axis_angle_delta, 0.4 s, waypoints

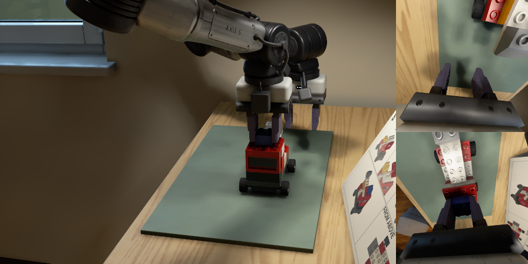R 482 -60 129, 0 0 -100, 98 20 0, 31. L 492 131 82, 0 0 -100, -98 -18 0, 45. Base. Camera 842 -959 537, -45 81 -38, 88 47 -6

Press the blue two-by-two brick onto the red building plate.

right position: -0.1 0.1 -0.3; gripper: 1.7
left position: 0.0 0.0 0.0
base: 0.0 0.0 0.0
